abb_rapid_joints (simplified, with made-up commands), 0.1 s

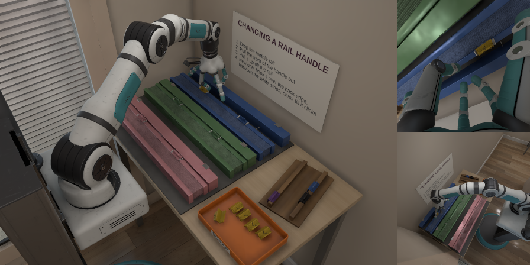R joints -27 57 59 -3 59 28, 706 319 69, 9 0 -100, 100 1 9, 33, tips 0 -24 146, 113 -37 129, 14 20 146, -14 20 146, -113 -37 129. Torso joints 749. Base. Camera -37 -654 942, 41 60 -68, 81 -58 -3
MoveAbsJ [-27.0,56.9,59.3,-2.6,59.2,27.9], v10, fine, tool0;
g_MoveTo 32.6;
Set_thumb [0.0,-23.9,146.3];
Set_index [112.5,-36.7,129.1];
Set_middle [14.3,20.0,146.4];
Set_ring [-14.2,19.8,146.5];
Set_little [-112.6,-37.0,128.7];
Set_torso [749.2];
Set_base [0.0,0.0,0.0];

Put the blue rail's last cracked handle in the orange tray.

MoveAbsJ [-30.1,61.7,51.2,-2.6,62.4,30.8], v400, fine, tool0;
g_MoveTo 32.5;
Set_thumb [0.0,-24.1,146.3];
Set_index [113.2,-36.9,129.6];
Set_middle [14.3,19.7,146.1];
Set_ring [-14.0,19.3,146.4];
Set_little [-112.7,-37.1,128.6];
